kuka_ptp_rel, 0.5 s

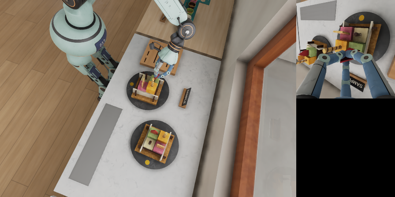R joints 8 35 86 -34 67 -54, 489 -203 981, -23 -51 -83, 36 75 -56, 2, tips 0 -7 146, 6 3 146, -10 7 148. Torso joints 281. Base. Camera 556 -676 1734, -8 40 -91, 94 34 7

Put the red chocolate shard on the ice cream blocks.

PTP_REL {A1 0.24, A2 0.31, A3 0.36, A4 0.07, A5 -1.54, A6 -2.27}
GRIP(0.0)
SET_index({index_x 0.9, index_y 0.2, index_z 1.0})
